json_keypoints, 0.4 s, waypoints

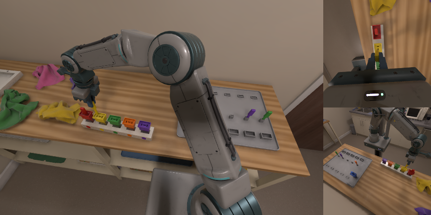R 368 526 1060, -2 16 -99, 100 -7 -3, 11. Base. Camera -2 162 1573, 60 9 -79, 15 -99 0
{"arm": {"points": [370.2, 507.4, 1178.8, 352.7, 527.2, 1060.7, 383.4, 525.0, 1059.8]}, "base": [0.0, 0.0, 0.000]}

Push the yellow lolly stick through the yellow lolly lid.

{"arm": {"points": [369.9, 506.3, 1170.6, 357.8, 525.9, 1052.4, 377.8, 524.5, 1051.9]}, "base": [0.2, 0.0, 0.000]}
